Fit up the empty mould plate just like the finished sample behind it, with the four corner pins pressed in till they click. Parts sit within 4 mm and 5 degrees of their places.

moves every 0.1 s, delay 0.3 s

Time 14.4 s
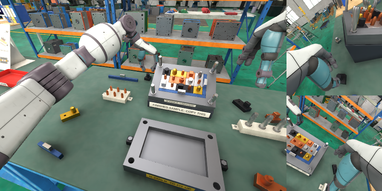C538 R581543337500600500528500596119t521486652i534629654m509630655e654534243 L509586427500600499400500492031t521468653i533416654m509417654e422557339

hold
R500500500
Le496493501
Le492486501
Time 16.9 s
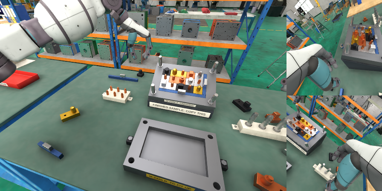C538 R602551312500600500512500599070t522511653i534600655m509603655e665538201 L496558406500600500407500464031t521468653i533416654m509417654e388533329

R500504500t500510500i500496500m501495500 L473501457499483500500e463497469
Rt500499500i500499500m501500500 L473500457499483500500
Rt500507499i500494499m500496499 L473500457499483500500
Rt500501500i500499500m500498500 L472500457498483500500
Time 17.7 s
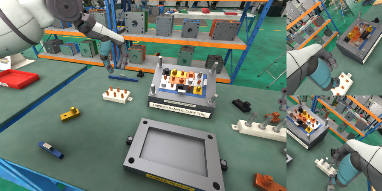C538 R604561311500600500511500599035t522529653i534583654m509585654e665540194 L472557369501600500437500422031t521468653i533416654m509417654e354532301

Rm500503501 L492513488499495501500
L497510496
hold
hold
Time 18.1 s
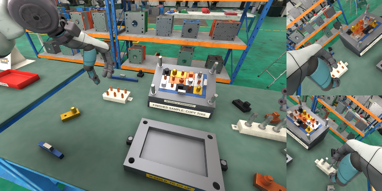C538 R604561311500600500511500599031t522533653i533584654m509584654e665540194 L462559355501600500454500411031t521468653i533416654m509417654e345533290

hold
B499500500
B490500500
B476500500
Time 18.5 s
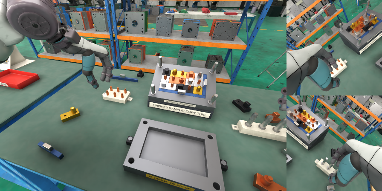C538 R604561311500600500511500599034t522531653i534585654m509586655e665539194 L461561353500600499455499411031t521468653i533416654m509417654e344533289

B465500500
B464500500
B474500500
hold
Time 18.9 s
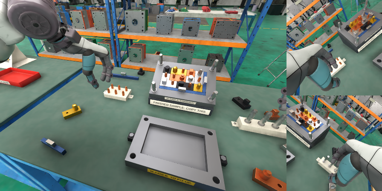C538 R604562310500600499511501599034t522531653i534585654m509586655e665539194 L461562353500600498455498411031t521468653i533416654m509417654e344533289

hold
hold
hold
hold
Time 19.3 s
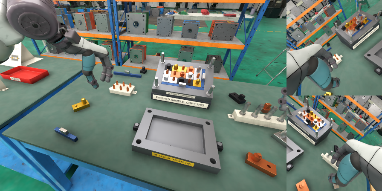C538 R604561311500600501511499599034t521531653i534585654m509586655e666540195 L462561354500600500455500411031t521468653i533416654m509417654e344533290

hold
hold
hold
hold
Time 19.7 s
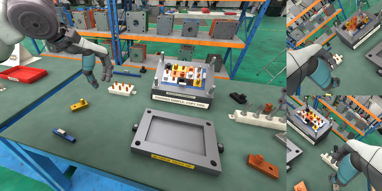C538 R604561311500600500511500599034t521531653i534585654m509586655e665540194 L461561354500600499455499411031t521468653i533416654m509417654e344533289

hold
L502492504
L505486513
L512487527
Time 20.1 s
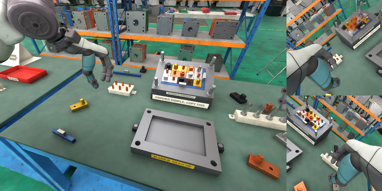C538 R604561311500600500511500599034t522531653i534585654m509586655e665539194 L461561353500600499455499411031t521468653i533416654m509417654e344533289

L517493540
L519498547e526498532
L520500549e527499531
L520499549e528500530
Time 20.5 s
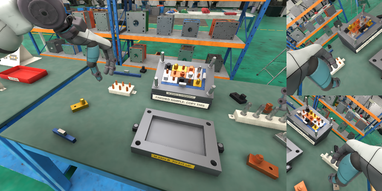C538 R604561311500600500511500599034t521531653i534585654m509586655e665540194 L465557362500600499455499411031t521468653i533416654m509417654e348532294

L520499549e528500528
L521500549501501500500e531499528
L521500550e531499526
L521501550e531499524
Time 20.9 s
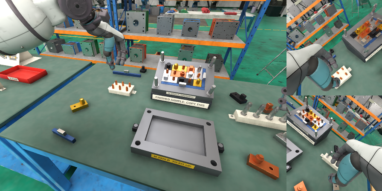C538 R604561311500600500511500599034t521531653i534585654m509586655e665539194 L474556382500600498455498411031t521468653i533416654m509417654e360532308

L520501549e534499524
L520502549e534500522
L520504550e537501522
L520508549e538502521
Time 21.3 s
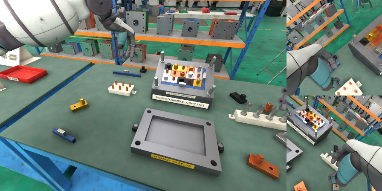C538 R604561311500600500511500599034t521531653i534585654m509586655e665539194 L483557404500600498454498411031t521468653i533416654m509417654e374531320

L520511549e539504519
L519516548e539504517
L519521546502500499500e538505515
L517528541
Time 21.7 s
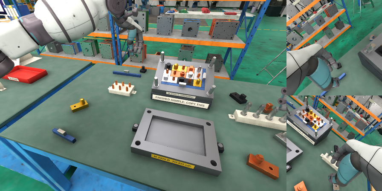C538 R604561311500600500511500599034t522531653i534585654m509586655e665539194 L491559425500600497454497411031t521468653i533416654m509417654e391531330

L514534536502500500500
L510539528
L507540519
L503534510
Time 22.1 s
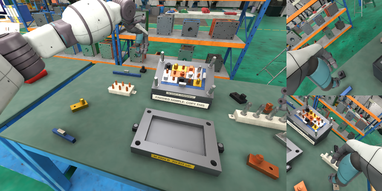C538 R604561311500600500511500599034t521531653i534585654m509586655e665539194 L499569443500600497454498411031t521468653i533416654m509417654e408534337

L501525504e500508500
L499513502e498504499
Le498502499
L500501500
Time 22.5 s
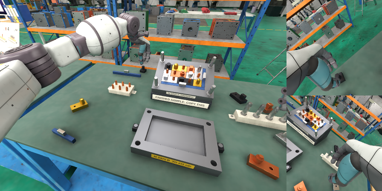C538 R604561311500600500511500599034t521531653i534585654m509586655e665539194 L502584450500600498453498412031t521468653i533416654m509417654e417541339

hold
hold
hold
L499504504
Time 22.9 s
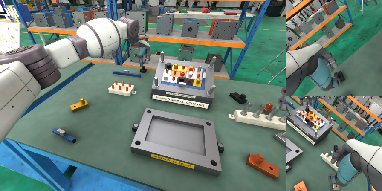C538 R604561311500600500511500599034t521531653i534585654m509586655e665539194 L502587450500600499454499411031t521468653i533416654m509417654e417542339

L499509508
L499514507
L500516503t500498500i500501500m500501500
L500515501t500495500i500504500m500504500
L500511500t500495500
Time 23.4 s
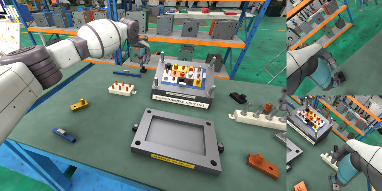C538 R604561311500600500511500599034t522531653i534585654m509586655e665539194 L502588452500600499454499411031t521468653i533416654m509417654e419543340

L500506500t500495500i500504500m500504500
Lt500501500i500504500m500504500
Li500504500m500504500
Li500504500m500504500
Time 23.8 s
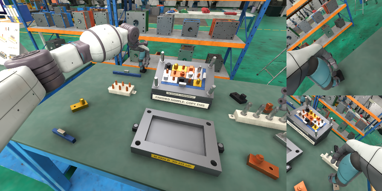C538 R604561311500600500511500599034t521531653i534585654m509586655e665539194 L501594453500600499454499411024t522464653i533419654m509420654e419546340

Li500504500m500505500
Li500504500m500505500
Li500504500m500505500
Li500505500m501500500
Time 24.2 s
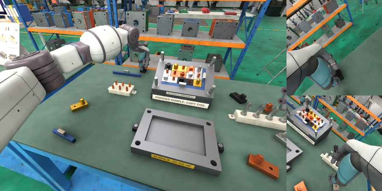C538 R604561311500600500511500599034t521531653i534585654m509586655e665539194 L501595453500600499454499411020t521465653i533423654m509424654e419546340

Li500505500m500499500
Lt500498500i500501500m500501500
Lt500492499i499502499m500504499
Lt501489498i499503498m500506498
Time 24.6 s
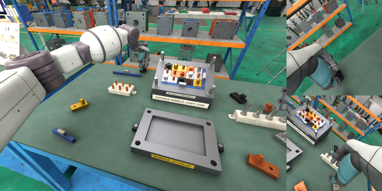C538 R604561311500600500511500599034t521531653i534585654m509586655e665539194 L501595453500600499454499411016t521465653i534428655m509429655e419546340

Lt501491498m500504498
Lt501491497i499504498m499505498
Lt501489497i499505498
hold
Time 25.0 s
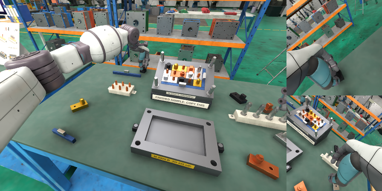C538 R604561311500600500511500599034t521531653i534585654m509586655e665539194 L502595453500600499454499411014t521463653i533429655m509429655e419546340

Li499506499m500506498
hold
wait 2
L500494499
L500487499
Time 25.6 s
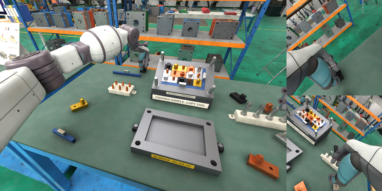C538 R604561311500600500511500599034t521531653i534585654m509586655e665539194 L501595453500600499454499411012t522463653i533429655m509430654e419546340

L500478500t500488497
L500473500t501486496i499507497m499506497e501484501
L501475500t501484496m499507497
L500481500i499508497m499508496
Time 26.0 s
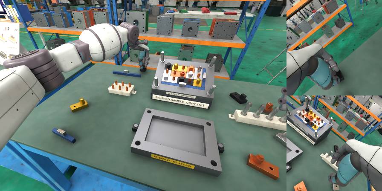C538 R604561311500600500511500599034t521531653i534585654m509586655e665539194 L501592453500600499454499411013t522463653i534429655m509430655e419545339

L500491500
L500497500
hold
hold
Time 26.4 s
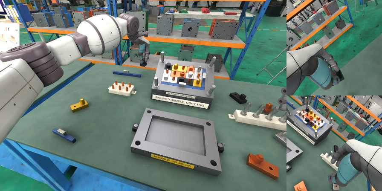C538 R604561311500600500511500599034t521531653i534585654m509586655e665539194 L501583453500600499454499411011t522462653i534430654m508431654e419540340

B499500500
B490500500
B475500500
B461500500
L498491494501500500500 B455500500
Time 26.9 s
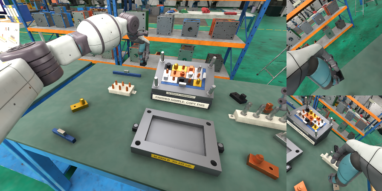C538 R604561311500600500511500599034t521531653i534585654m509586655e665539194 L502583453500600499454499411011t522462653i534430654m508431654e419540340

B458500500
B470500500
hold
hold
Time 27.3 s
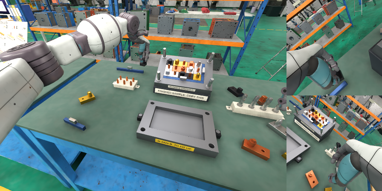C538 R604561311500600500511500599034t521531653i534585654m509586655e666540197 L502582453500600499454499411011t522462653i534430654m508431654e421540343

hold
hold
hold
hold
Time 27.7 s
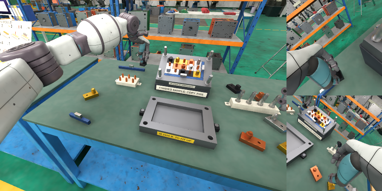C538 R604561311500600500511500599034t521531653i534585654m509586655e665539193 L501583453500600499454499411011t522462653i534430654m508431654e419540339

hold
hold
hold
hold
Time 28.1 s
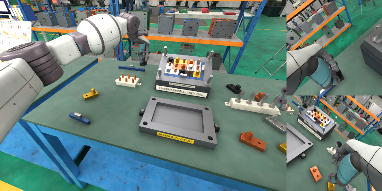C538 R604561311500600500511500599034t521531653i534585654m509586655e665540194 L502582453500600499454499411011t522462653i534430654m508431654e420540340

L500488498
L501476496500501500500
L502464491500504500500
L503458484500507500500
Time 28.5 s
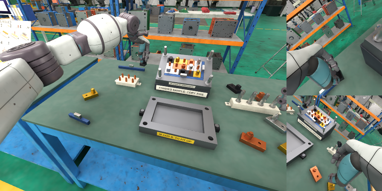C538 R604561311500600500511500599034t521531653i534585654m509586655e665539194 L501582453500600499454499411011t522462653i534430654m508431654e420540340

L505458473500511500500e485484496
L506462464500515500500e479486494
L507470457500518500500e478493494
L508477453499520500500e478497493
